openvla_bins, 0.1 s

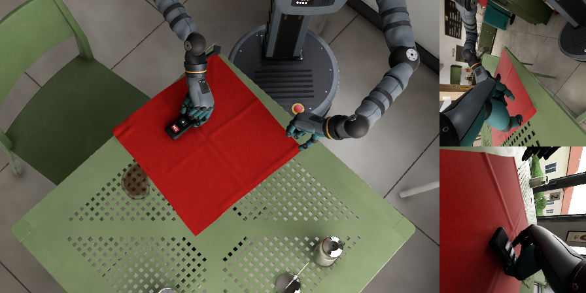R -83 -85 1907, -48 64 61, 65 72 -25, 27, tips 13 18 124, 14 73 125, 6 46 63, -10 43 56, -22 41 51. L 215 -19 1860, -40 59 70, 64 73 -23, 22, tips 15 -21 125, 15 -73 125, 6 -43 74, -10 -40 66, -22 -40 59. Camera 2541, 2 -33 -94

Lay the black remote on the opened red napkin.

129 127 126 127 128 128 30 127 122 129 127 134 130 128 128 128 128 128 128 128 128 128 128 128 128 128 128 128 59 128 128 128 128 128 128 128 128 128 128 128 128 128 128 128
